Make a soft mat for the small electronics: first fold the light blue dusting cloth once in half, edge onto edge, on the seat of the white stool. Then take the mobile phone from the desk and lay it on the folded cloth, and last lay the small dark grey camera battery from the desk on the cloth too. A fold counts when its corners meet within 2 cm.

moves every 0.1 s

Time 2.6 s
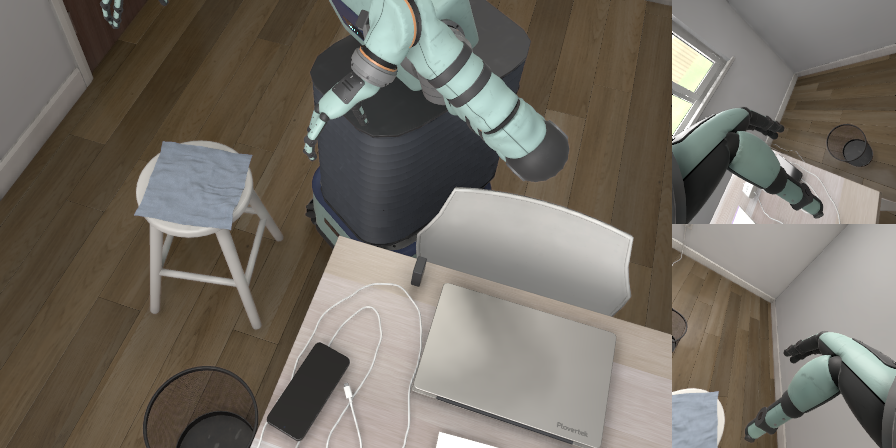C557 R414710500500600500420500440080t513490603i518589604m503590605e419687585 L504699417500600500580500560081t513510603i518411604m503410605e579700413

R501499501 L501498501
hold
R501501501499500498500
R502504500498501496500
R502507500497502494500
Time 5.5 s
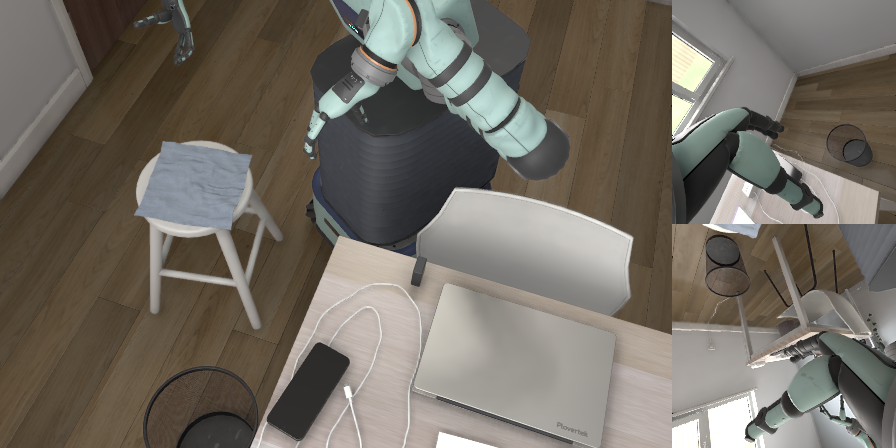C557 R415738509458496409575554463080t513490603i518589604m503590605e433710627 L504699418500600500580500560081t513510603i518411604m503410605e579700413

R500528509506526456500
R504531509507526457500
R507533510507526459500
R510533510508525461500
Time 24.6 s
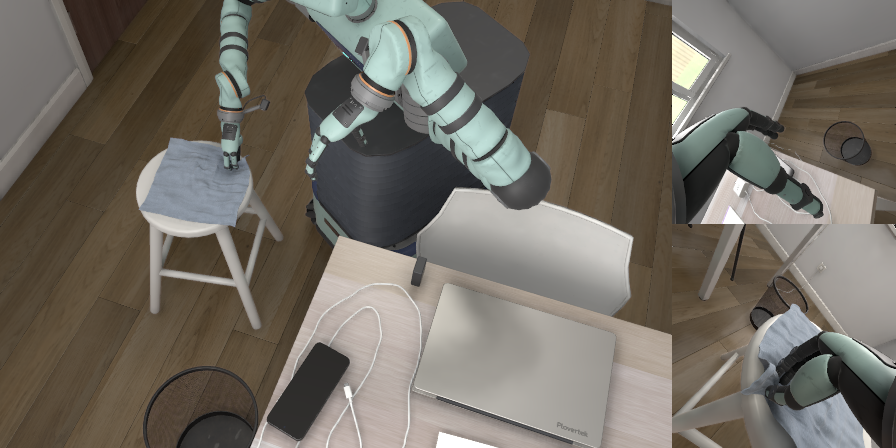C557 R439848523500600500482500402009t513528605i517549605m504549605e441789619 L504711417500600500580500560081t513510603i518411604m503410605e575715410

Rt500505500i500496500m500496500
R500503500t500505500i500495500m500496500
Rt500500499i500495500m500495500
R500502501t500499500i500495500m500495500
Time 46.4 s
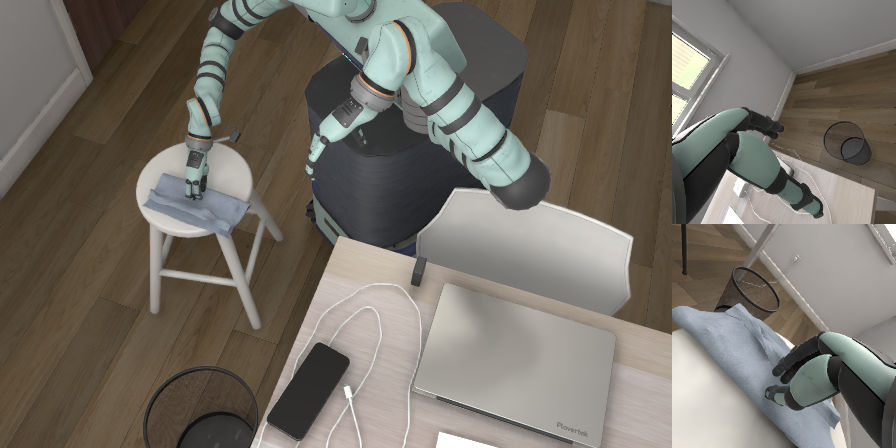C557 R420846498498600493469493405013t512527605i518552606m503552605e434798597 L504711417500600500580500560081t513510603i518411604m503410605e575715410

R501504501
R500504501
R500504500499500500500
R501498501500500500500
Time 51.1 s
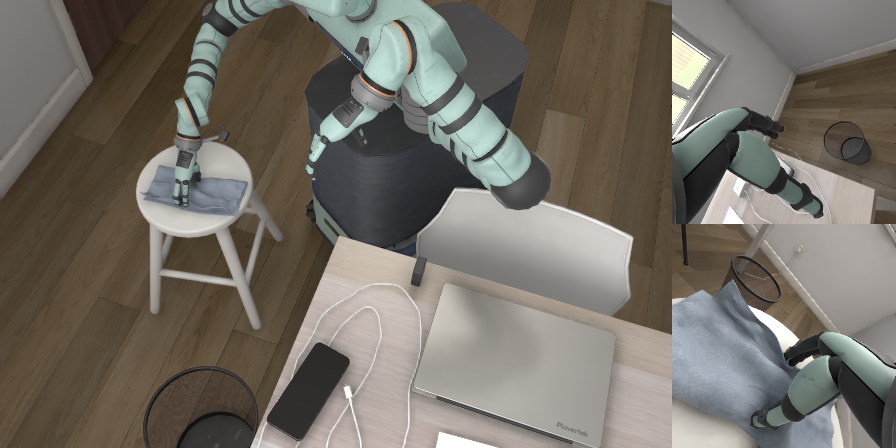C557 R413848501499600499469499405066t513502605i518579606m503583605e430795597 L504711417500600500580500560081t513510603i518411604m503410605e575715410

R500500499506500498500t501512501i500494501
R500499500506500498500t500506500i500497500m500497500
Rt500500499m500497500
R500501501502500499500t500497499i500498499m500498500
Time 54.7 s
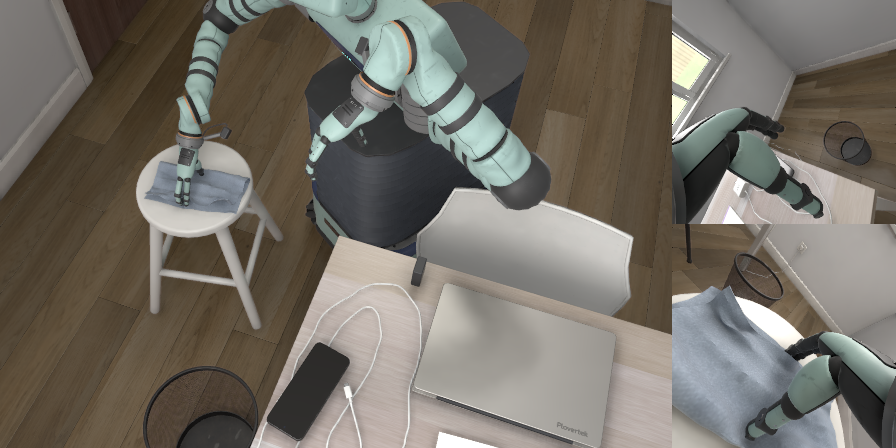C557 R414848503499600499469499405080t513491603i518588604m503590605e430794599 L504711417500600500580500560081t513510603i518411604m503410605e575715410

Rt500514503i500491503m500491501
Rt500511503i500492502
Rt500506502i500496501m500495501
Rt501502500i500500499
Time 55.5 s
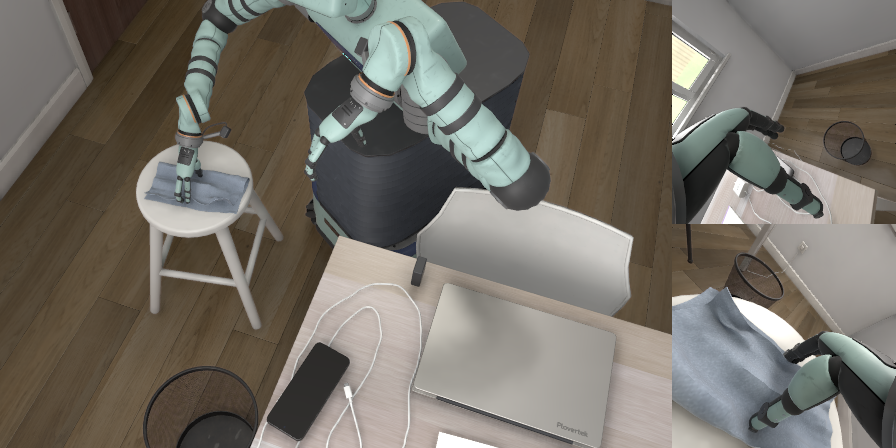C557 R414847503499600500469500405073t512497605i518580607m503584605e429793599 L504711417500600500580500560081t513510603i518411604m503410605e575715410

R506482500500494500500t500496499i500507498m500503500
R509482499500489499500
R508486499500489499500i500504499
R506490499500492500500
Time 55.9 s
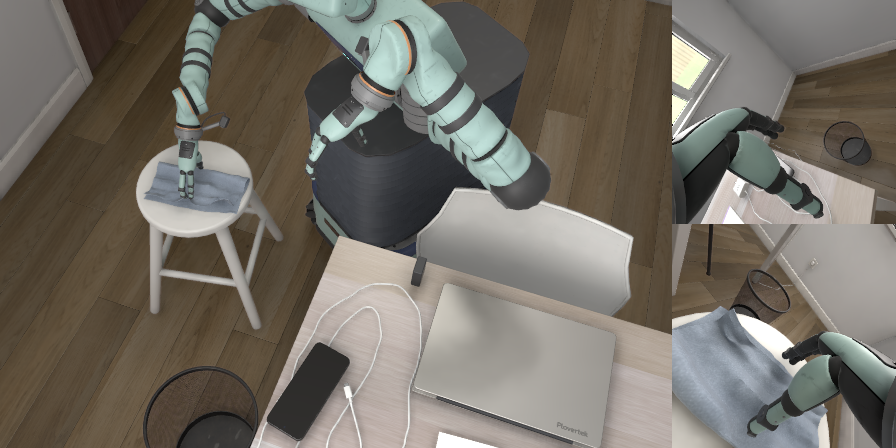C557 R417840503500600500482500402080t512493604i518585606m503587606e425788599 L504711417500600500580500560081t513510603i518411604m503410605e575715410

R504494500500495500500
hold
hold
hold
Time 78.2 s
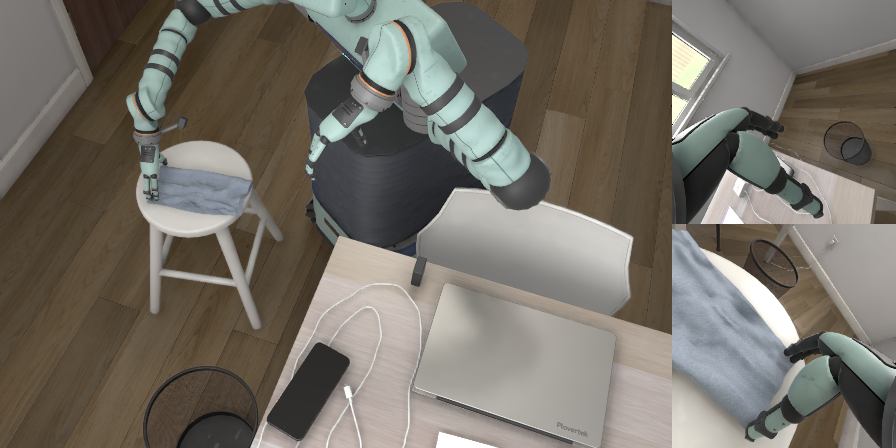C557 R393845507502599515485515402080t512490603i518589604m503590605e416780591 L504711417500600500580500560081t513510603i518411604m503410605e576715410

hold
hold
hold
hold
hold
Rm500500499
hold
hold
hold
hold
hold
hold
hold
hold
hold
hold
Rm500500501
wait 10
Rm500500499
Li499500500m500504500
Li498500500m500524497
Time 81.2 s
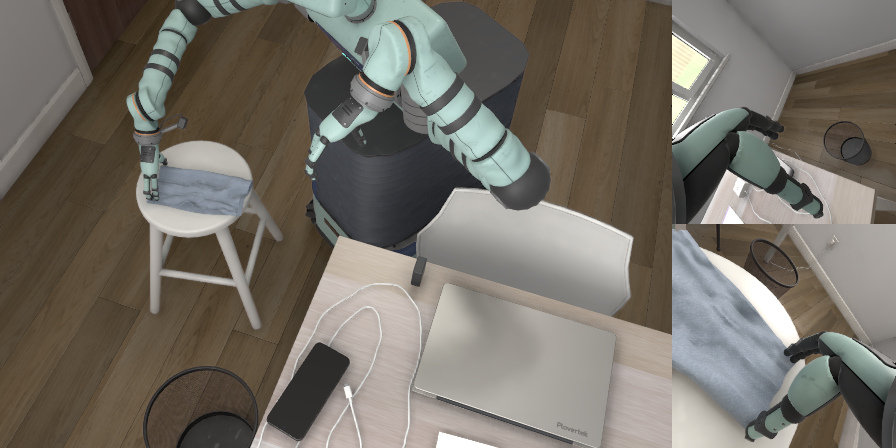C557 R393846507502599515485515402080t512490603i518589604m503590605e416780591 L504711417500600500580500560081t513510603i517411604m503414605e575715410

Li496500500m501545480
Li496500500m501544466
Lm501526463
Lm500509480
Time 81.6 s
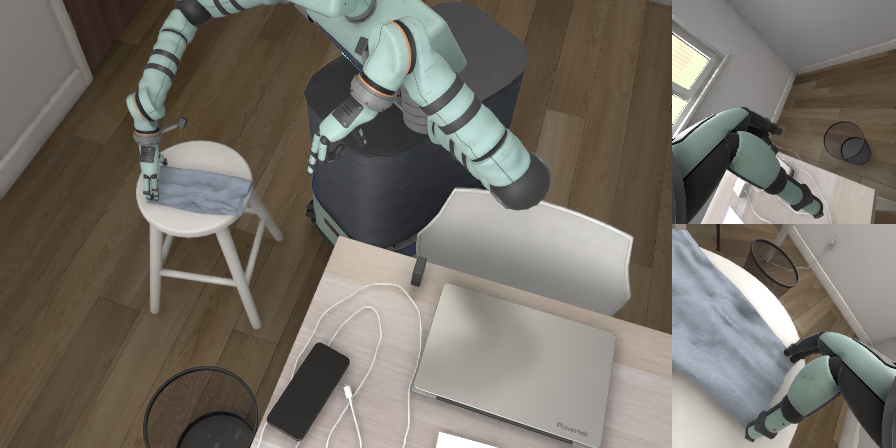C557 R393846507502599515485515402080t512490603i518589604m503590605e416780591 L504711417500600500580500560061t513510603i513412604m505463569e576715410

Lm501502493
Rm500499501 Lm500500496
hold
Lm500500497
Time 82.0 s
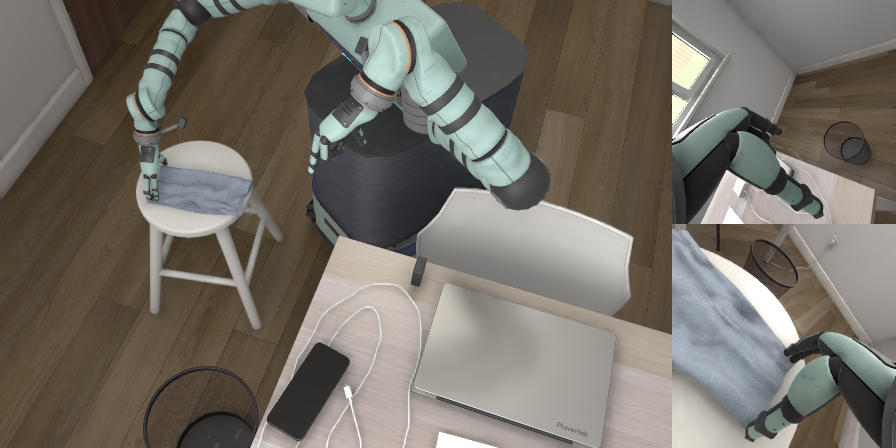C557 R393845507502599515485515402080t512490603i518589604m503589605e416780591 L504711417500600500580500560061t513511603i513412604m505463563e576715410

R500494501 L500500498500502500500
R500485501 L499505491499505500500
R500476504500501500500 L498510483497508500500
R500471513499505500500m500501499 L497515476496512500500
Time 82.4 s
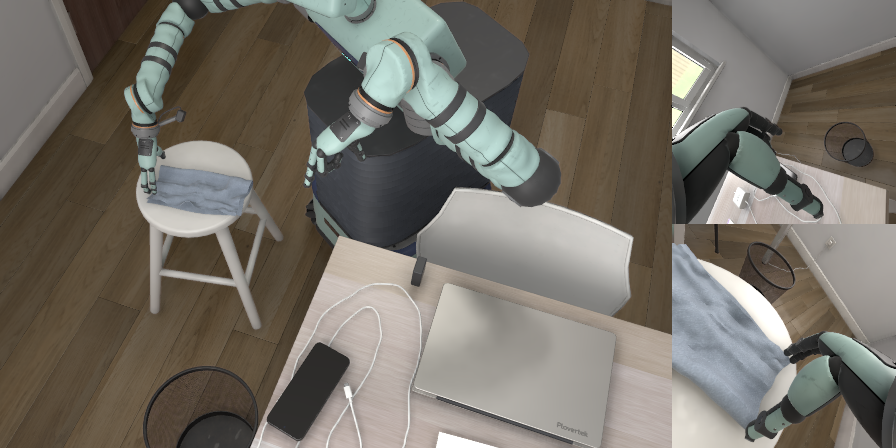C557 R393838509502599515484515402080t512490603i518589604m503589606e415777593 L503715412501600498586501552061t513511603i513412604m505463562e580715412

R498472524498510501500 L497518471495515500500
R496478534498514502500m500501500 L496519468494517501500
R494482541497516501500 L496520466494517501500
R494484542497517501500 L496521465494517501500
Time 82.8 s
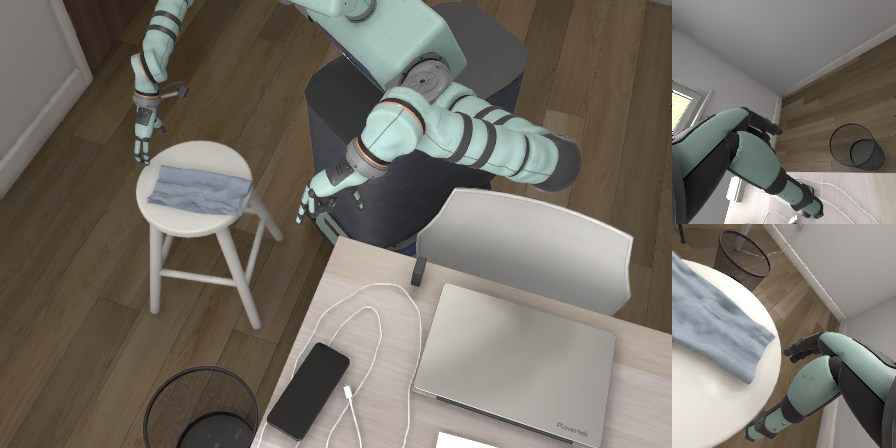C557 R391829524503599510463510408080t512490603i518589604m503590605e417766608 L501724397499599490596504529061t513511603i513412604m505463562e589714418

R494484542497517502500 L496522466494517500500
R494484543497517502500 L496522466494517500500
R495484543497518501500 L496521466494517500500
R495484543498518502500 L496521466494517500500
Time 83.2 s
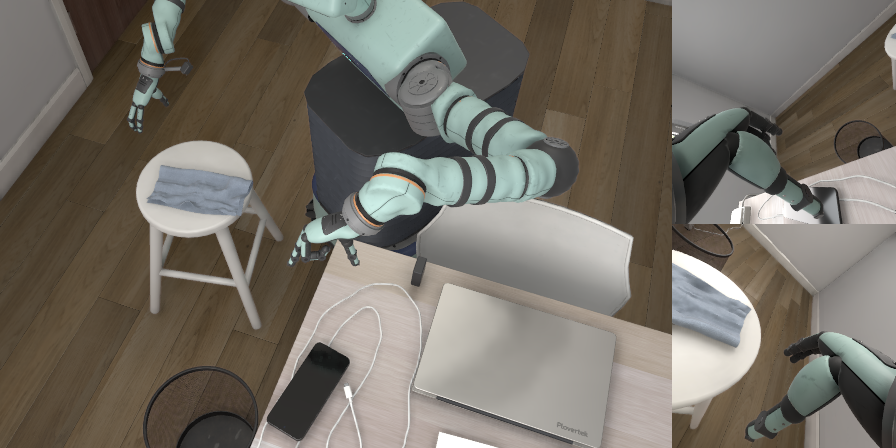C557 R388823543502600505439505421080t512490603i518589604m503590605e423749621 L499734381495598483600506502061t513511603i513412604m505463562e588715417

R495484541498517502500 L496521468494516500500
R495486537498515502500 L496518471494515500500
R496488532498513501500e500440480 L496517472494514500500
R499490526498510500500 L497519471494515500500
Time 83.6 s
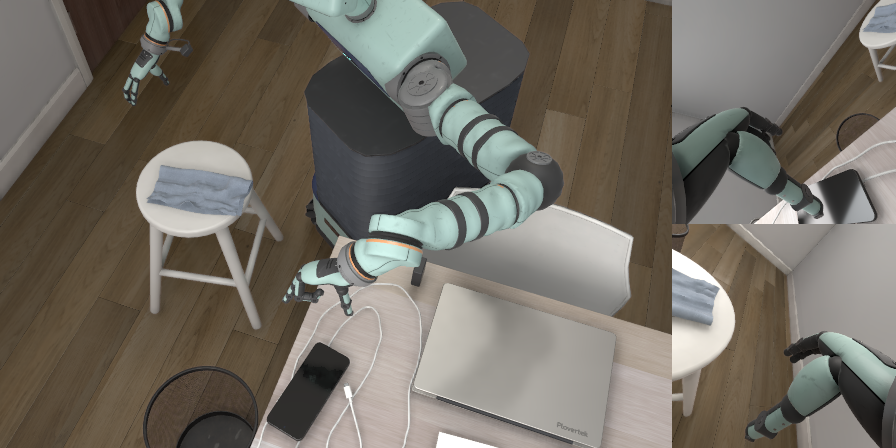C557 R385818557500600501424501435080t512490603i518589604m503590605e426723620 L497743367490597477598505479061t513511603i513412604m505463562e582718412

R501491522499508500500 L497521468494516500500
R501493514 L496523468495516500500
R501496507500502500500 L496526469495515500500
L496529474495512500500
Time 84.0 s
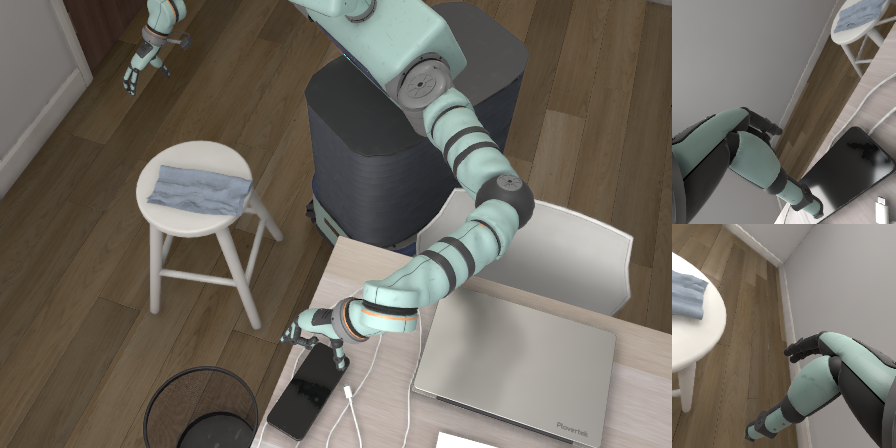C557 R385816561501600500420501440080t512490603i518589604m503590605e427715616 L495755353484595473590503456061t513511603i513412604m505463562e571724406

L497531480496508500500
L499526485497506500500
L500519490498504500500
L500510495
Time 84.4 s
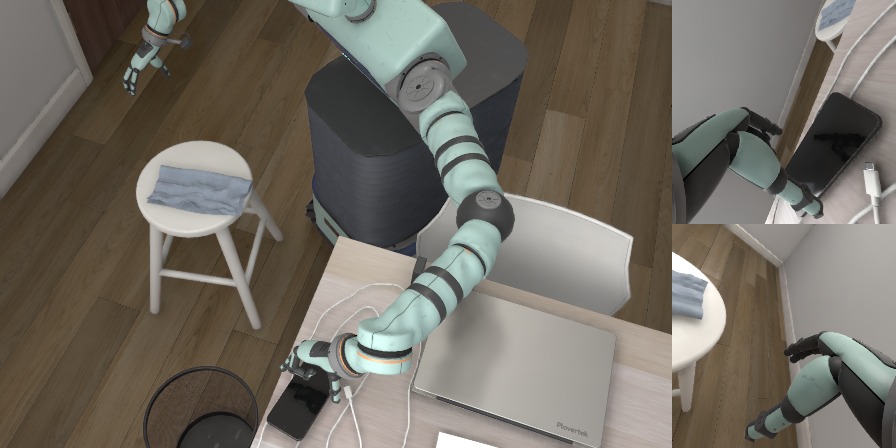C557 R385816561501600501420501440080t512490603i518589604m503590605e427714616 L494766346482594472586502449061t513511603i513412604m505463562e564730403

L500502499
L501499501499500500500
L501498502
hold
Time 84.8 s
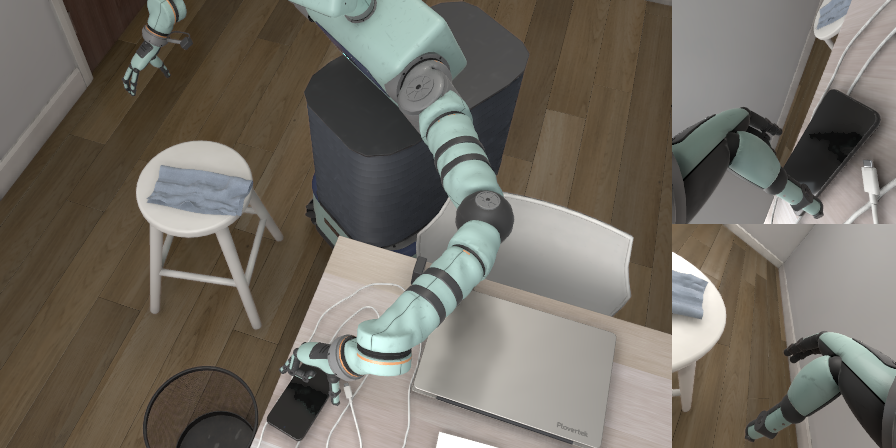C557 R385816561501600501420501440080t512490603i518589604m503590605e427715616 L494766346482594471586501449061t513511603i513412604m505463562e564730403

hold
hold
R502498503
L501496502
R502498503
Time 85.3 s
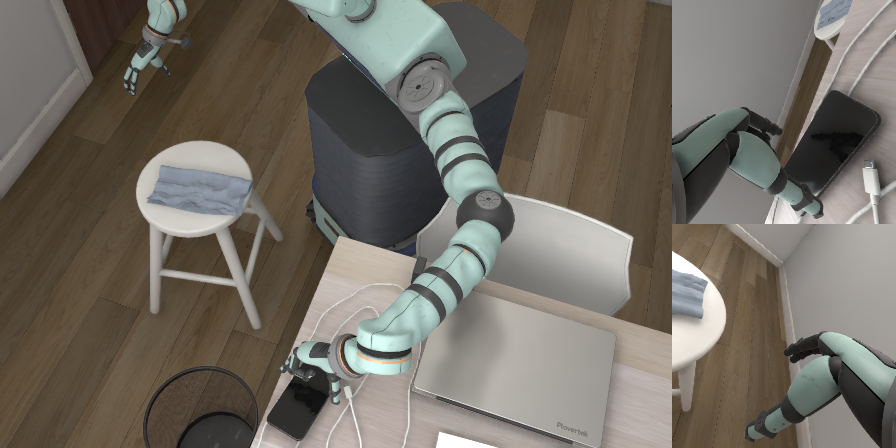C557 R385816561500600501420501440080t512490603i518589604m503590605e427714616 L494765346482594471586501449061t513511603i513412604m505463562e564730403

hold
hold
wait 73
L501500501
L501502501
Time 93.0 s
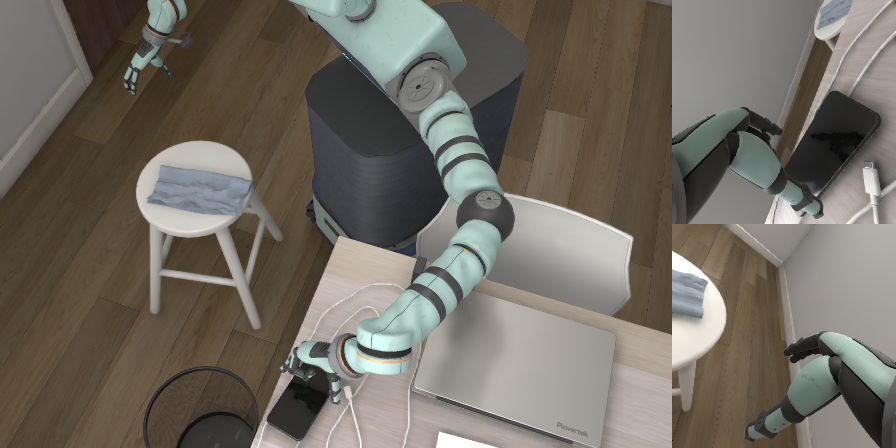C557 R385816561501600501420501440080t512490603i518589604m503590605e427714616 L494766346482594471586501449061t513511603i513412604m505463562e564730403

L501504501
L501504502e497500498
L500504502e497500499
L500504502
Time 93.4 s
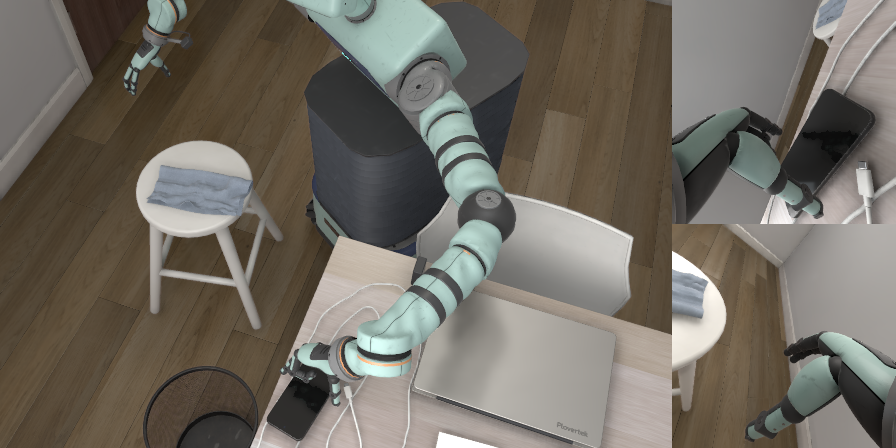C557 R385816562500600501420501440080t512490603i518589604m503590605e427714616 L494768347482594471586501449061t513511603i513412604m505463562e565730403

L501504501
L501503501
L501503502
L501504502
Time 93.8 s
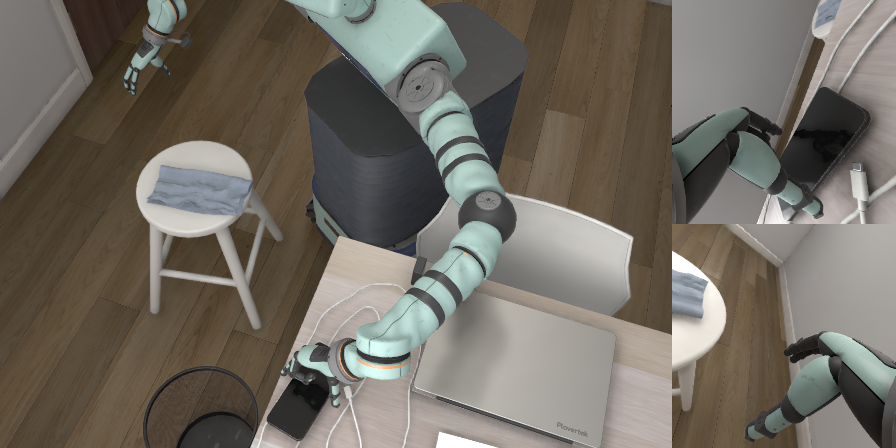C557 R385816561501600501420501440080t512490603i518589604m503590605e427714616 L494771347482594471586501449061t513511603i513412604m505463562e565730403

L501504501
L501504501
L501504501
L501504501
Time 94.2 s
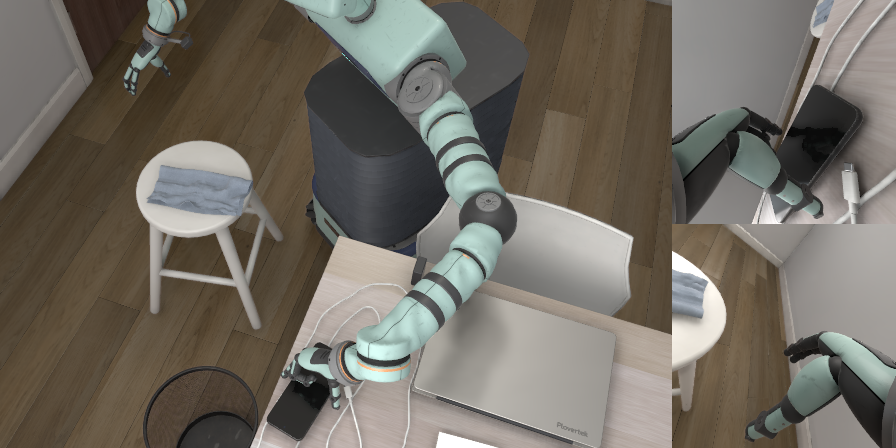C557 R385816561501600501420501440080t512490603i518589604m503590605e427714616 L494773347482594471586501449061t513511603i513412604m505463562e565731403

L500504501
L500504501
L501503501
hold
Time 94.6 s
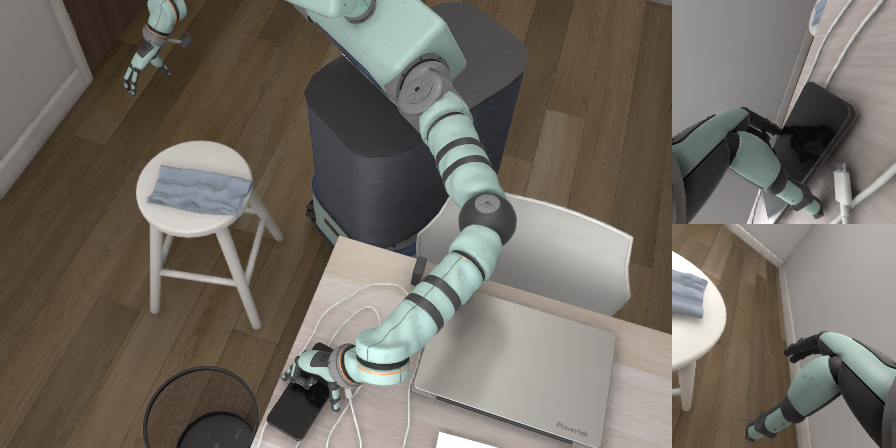C557 R385816561501600501420501440080t512490603i518589604m503590605e427714616 L494776347482594471586501449061t513511603i513412604m505463562e565732403

hold
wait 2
L500499501t500496501i500505501
hold
Lt500495501i500505500
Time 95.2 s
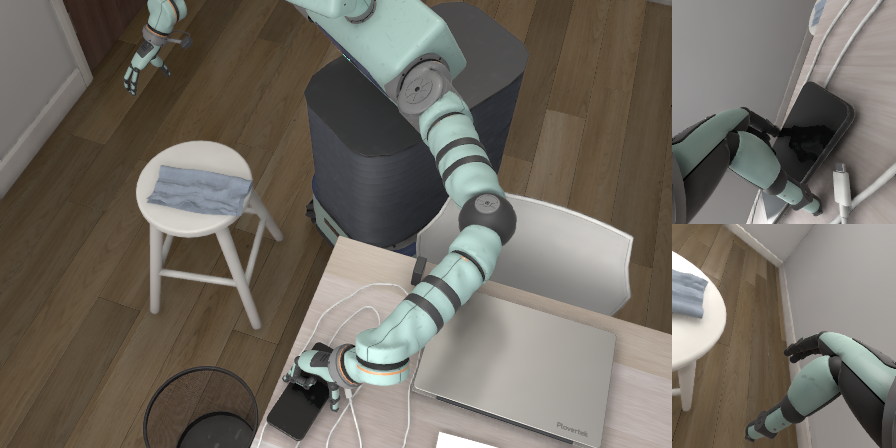C557 R385816562501600501420501440080t512490603i518589604m503590605e427714616 L494776347482594471586501449056t513508604i513417606m505463562e565732403

Lt500493500i500498499
Li500496499
Lt500494500
Lt501492501
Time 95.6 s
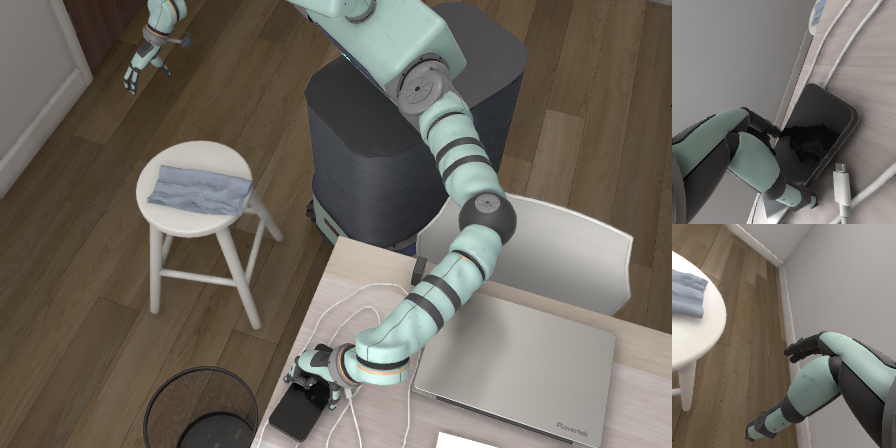C557 R385816562501600501420501440080t512490603i518589604m503590605e427714616 L494776347482594471586501449051t512503604i513417606m505463562e565732403

Lt501497501
Lt501486501i500510502m500500499
Lt502474500i501524503m500500497
Lt503463496i502534500
Lt503465495i502532499m500500497
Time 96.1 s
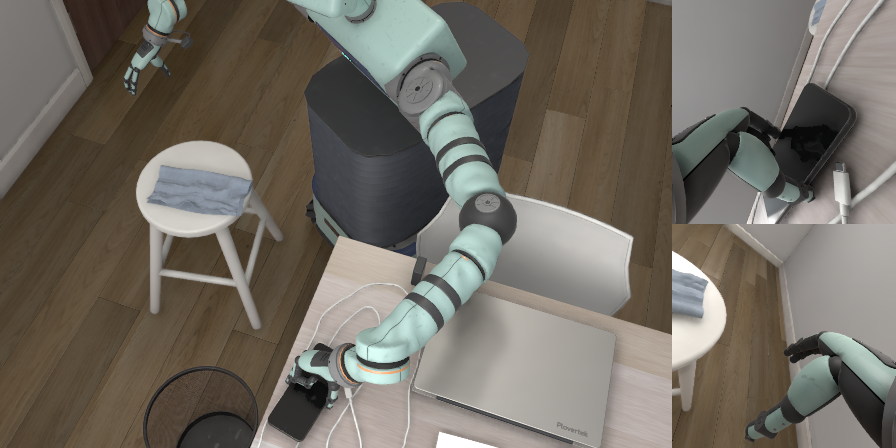C557 R385816562501600501420501440080t512490603i518589604m503590605e427714616 L494775347482594471586501449043t511498605i513422607m505463560e565732403

Lm500500497
L501500501i502531498
Lm500500497
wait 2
Lt504465495m500500498
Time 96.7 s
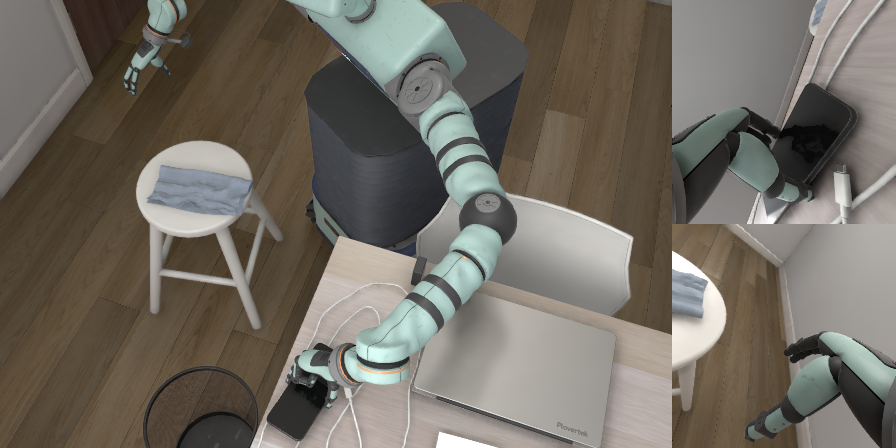C557 R385816562501600501420501440080t512490603i518589604m503590605e427714616 L494775347482594471586501449043t511497605i513422607m505463554e565732403

hold
hold
Lm500499498
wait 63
L501492501
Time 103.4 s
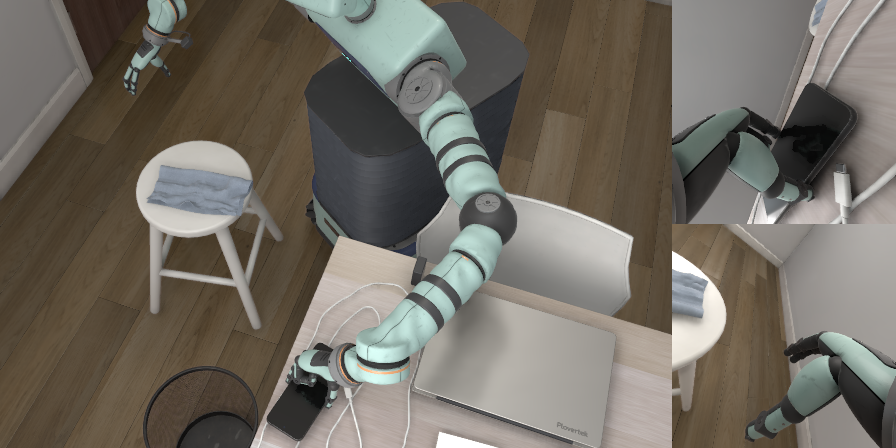C557 R385816562501600501420501440080t512490603i518589604m503590605e427714616 L494775347482594471586501449043t511497605i513422607m505462552e565732403

L501485501
L500481501
L501481501
L501487501
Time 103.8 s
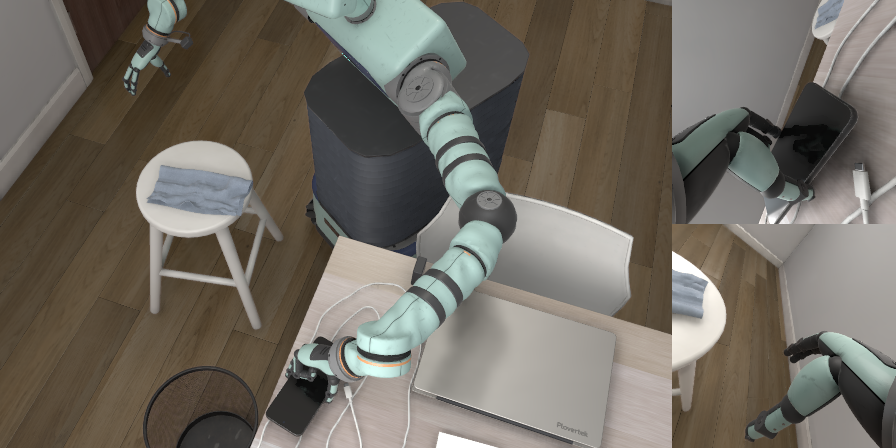C557 R385816561500600501420501440080t512490603i518589604m503590605e427714616 L494768347482594471586501449043t512498605i514423607m505462552e565730403

hold
hold
hold
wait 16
L497486503
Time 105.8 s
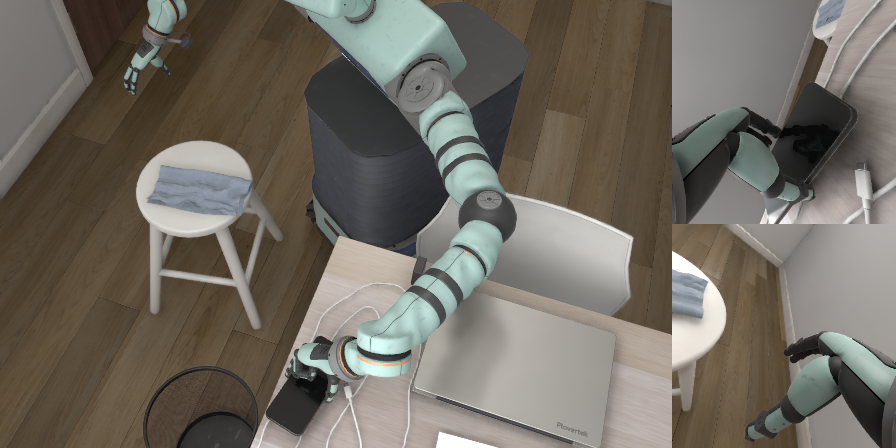C557 R385816561501600501420501440080t512490603i518589604m503590605e427714616 L494768347482594471586501449043t512498605i514423607m505462552e565730403

L491476506
L479476513500503500500
L467481520500507500500
L459487524500509500500e470499496
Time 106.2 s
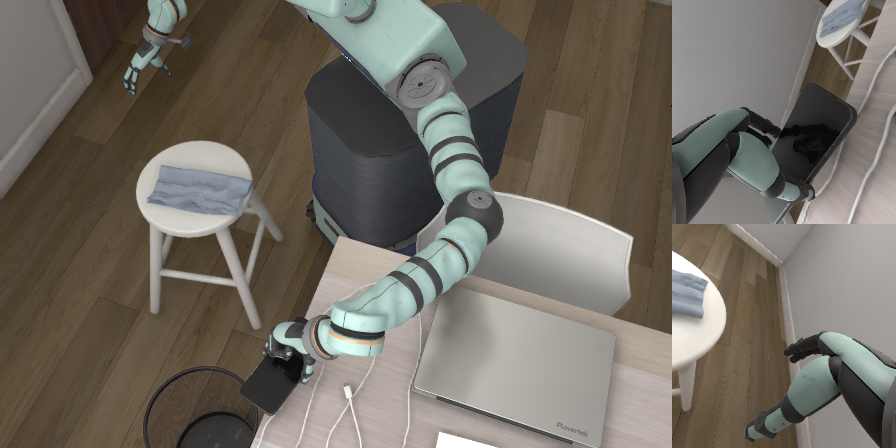C557 R385816561500600501420501440080t512490603i518589604m503590605e427714616 L482759353480594473582501443043t512498605i514423607m505462552e559729402

L456492527500510500500
L456494529500510501500
L456496530500510501500
L457498531500510500500
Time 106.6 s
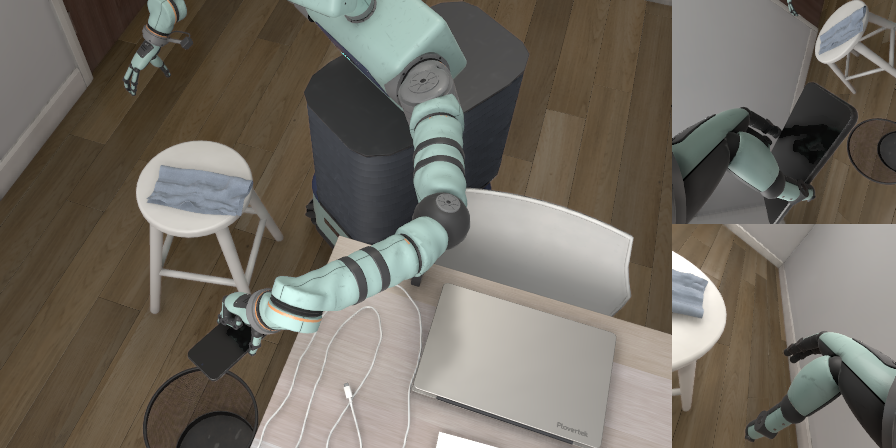C557 R385816561501600501420501440080t512490603i518589604m503590605e427714616 L462758365476594476573501431043t512498605i514423607m505462552e546729401

L458500533500510500500
L460502535500510501500
L462504536500510501500e467504505
L464507538500510500500e468503507
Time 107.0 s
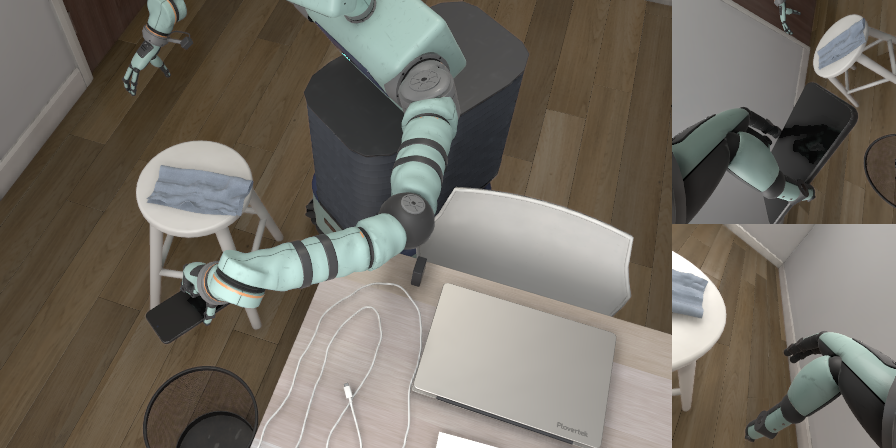C557 R385816561501600501420501440080t512490603i518589604m503590605e427714616 L444760381473594480561501421043t512498605i514423607m505462552e533731402

L465508539500510500500e468506508
L466509539500509501500e468508509
L467510540500509501500e468509511
L469510541500509501500e467508512
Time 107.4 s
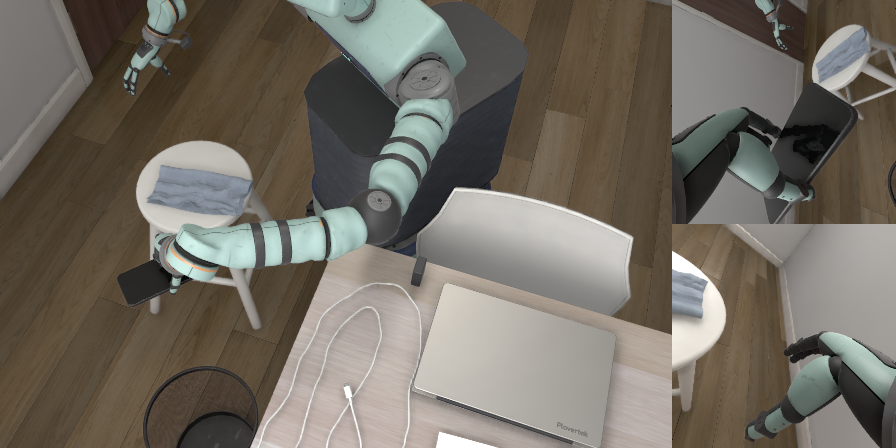C557 R385816561501600501420501440080t512490603i518589604m503590605e427714616 L428766398470594484549501413043t512498605i514423607m505462552e520733406

L471512542500509500500e468509514
L473513542500509500500e468510516
L474514543500510501500e469510518
L476515544500509501500
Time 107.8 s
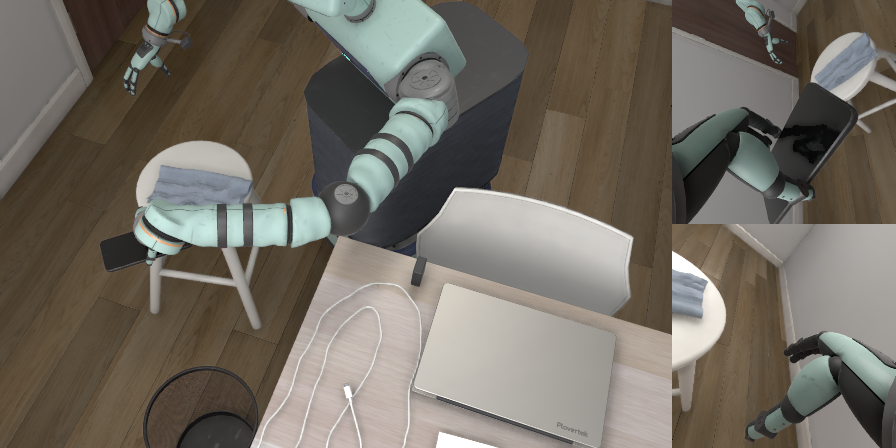C557 R385816561501600501420501440080t512490603i518589604m503590605e427714616 L417772414468594488538501407043t512498605i514423607m505462552e508737412

L478517544500509500500
L481517545500509500500
L483518546500509501500
L485519546500509501500
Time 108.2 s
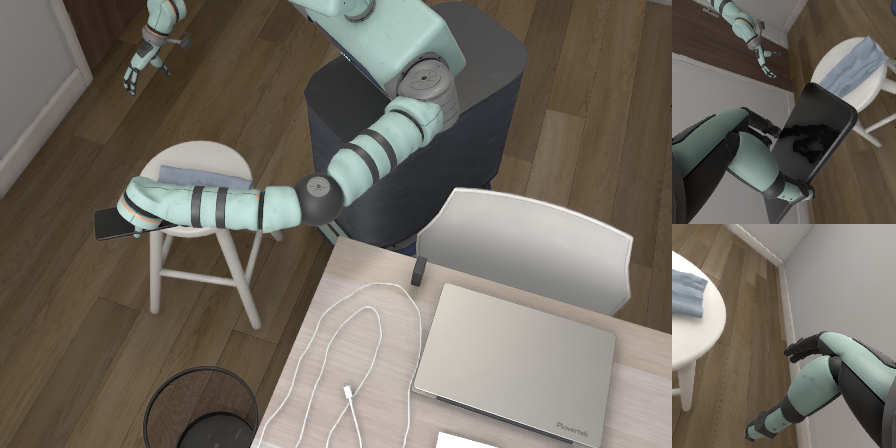C557 R385816562501600501420501440080t512490603i518589604m503590605e427714616 L406782437467594493523501403043t512498605i514423607m505462552e497742420

L488521545500508500500e478512523
L490522545500508500500e480512523
L493523546500508501500e481514523
L496525545500508501500
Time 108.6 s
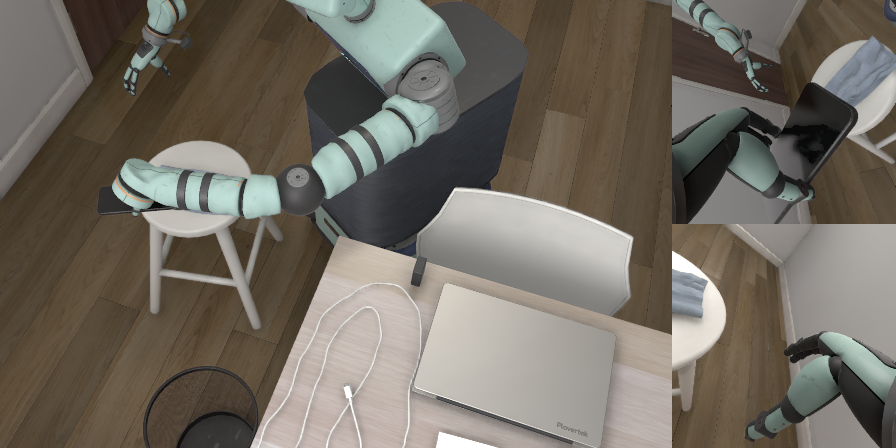C557 R385816562501600500420501440080t512490603i518589604m503590605e427714616 L401793457466594497511500401043t512498605i514423607m505462552e489747429

L499525545500508500500
L502528544500508500500
L504529543500508501500
L508530542500507500500
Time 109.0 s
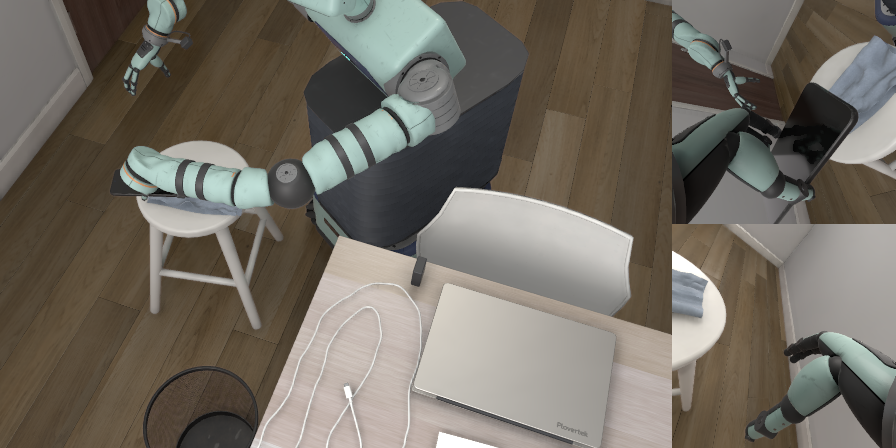C557 R385816562501600501420501440080t512490603i518589604m503590605e427714616 L401807477466594501498500400043t512498605i514423607m505462552e484755438

L510530541500507500500
L511530541500507500500e494518521
L511530540500506500500e495518523
L511532536501506501500e497520524
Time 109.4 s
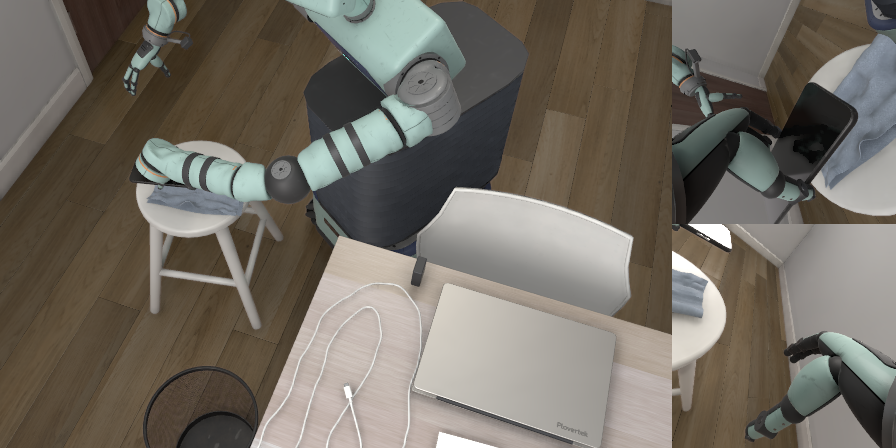C557 R385816562501600500420501440080t512490603i518589604m503590605e427714616 L405821495466594504488500401043t512498605i514423607m505462552e482763447

L512533530500505501500
L512532518500503500500
L511531507500502500500
L510527502
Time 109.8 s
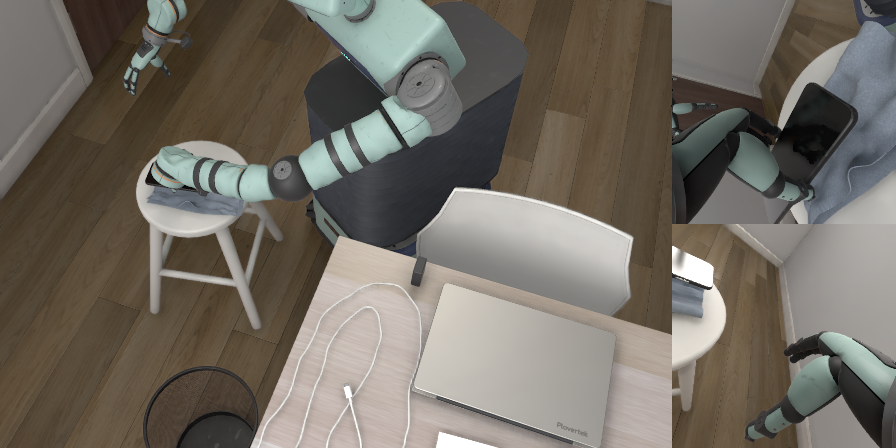C557 R385816562501600500420501440080t512490603i518589604m503590605e427714616 L409837502467594506484500401043t512498605i514423607m505462552e483772454

L508520500
L505510499
hold
hold
L502497500
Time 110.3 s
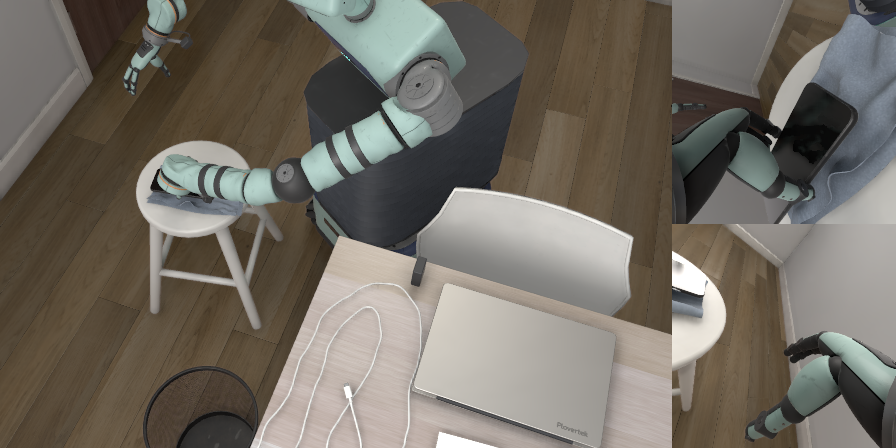C557 R385816562501600500420501440080t512490603i518589604m503590605e427714616 L410842502466594506484500401043t512498605i514423607m505462552e484776456

hold
hold
L502496499
hold
L502497499
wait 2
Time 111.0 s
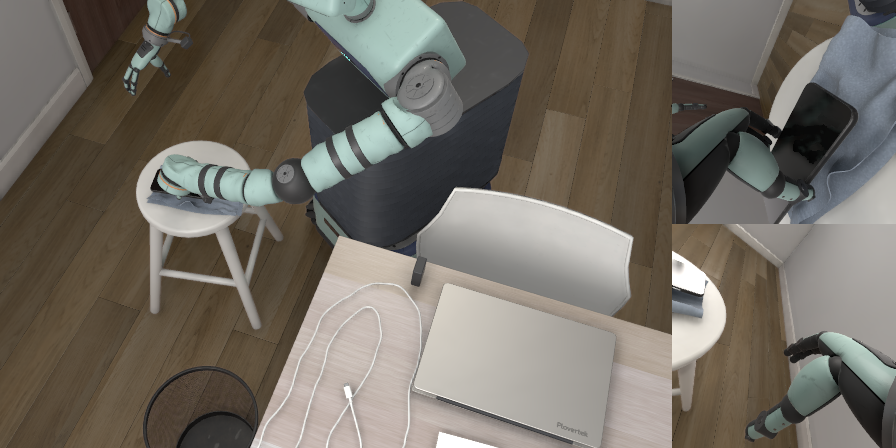C557 R385816562501600500420501440080t512490603i518589604m503590605e427714616 L410841501466594506484500401043t512498605i514423607m505462552e484776455

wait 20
L502498500
L503500500
L503502500
L502503500
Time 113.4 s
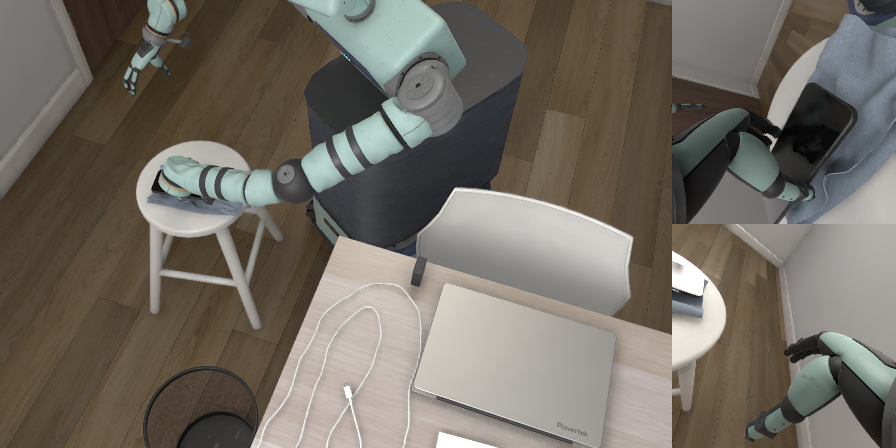C557 R385816562501600500420501440080t512490603i518589604m503590605e427714616 L411843501466594506484500401043t512498605i514423607m505462552e484776456

L502503500
L502503500
L502503500
L502502500
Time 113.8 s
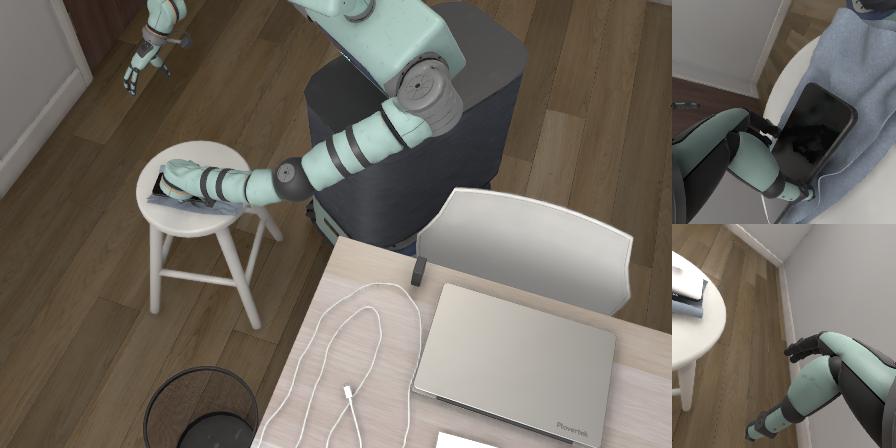C557 R385816562501600500420501440080t512490603i518589604m503590605e427714616 L411846501466594506484500401043t512498605i514423607m505462552e485777458

L502502500
L502503500
L502503500
L502502500
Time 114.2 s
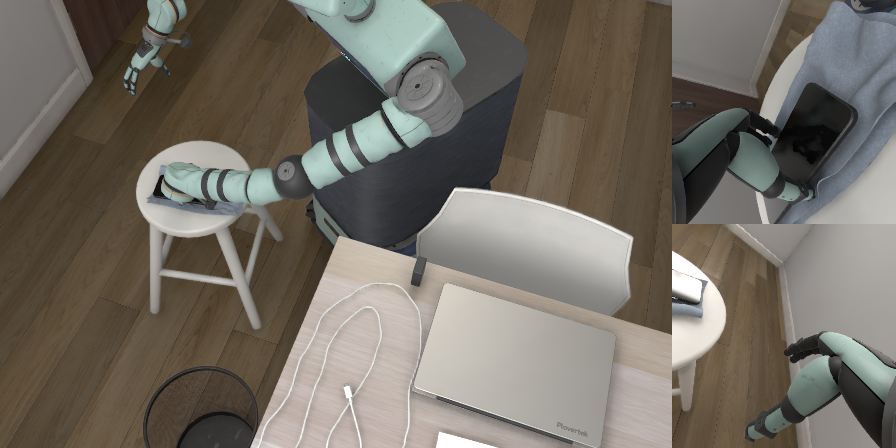C557 R385816562501600500420501440080t512490603i518589604m503590605e427714616 L411848501466594506484500401043t512498605i514423607m505462552e485778460

L502503500
L502497500
hold
hold
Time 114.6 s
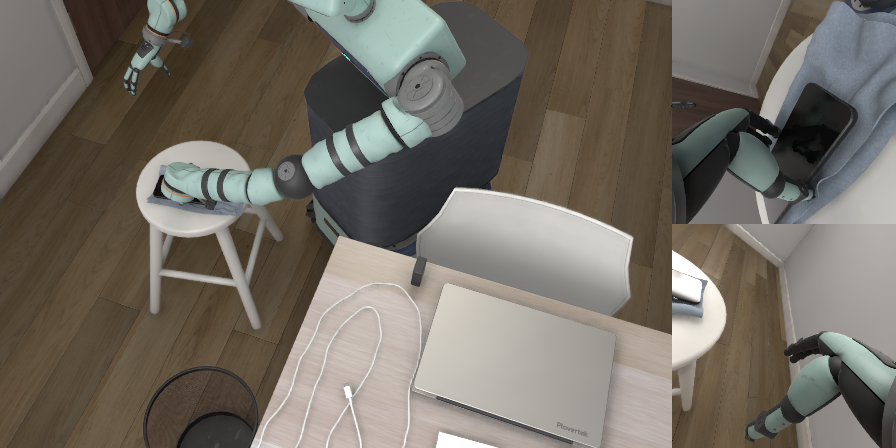C557 R385816562501600500420501440080t512490603i518589604m503590605e427714616 L411848501467594506484501401043t512498605i513423607m505462552e485779460

hold
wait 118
Lt503465494
Lt503470497i501526499m500500501
Lt502488501i500510501m500501505
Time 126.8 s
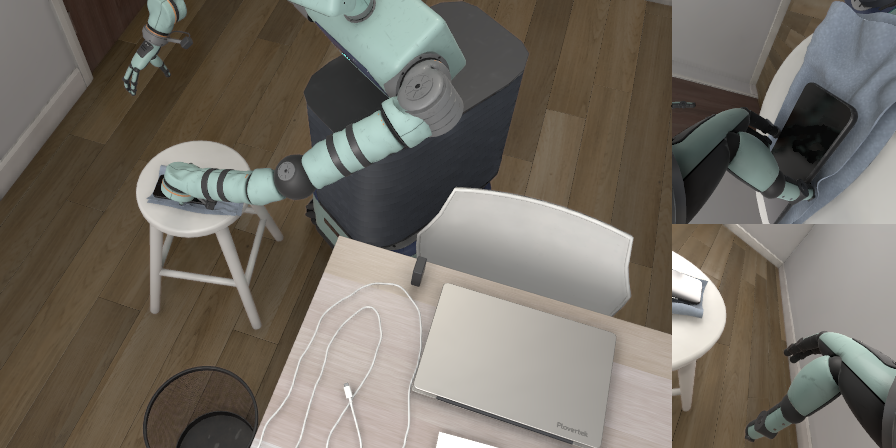C557 R385816562501600500420501440080t512490603i518589604m503590605e427714616 L411848501466594506484500401043t512498605i514422607m505462553e485779460

Lt501507500i499494499m500500507
Lt500513498i499489497m500501509
Lt500513497i499488496
Lt500511497i500493498
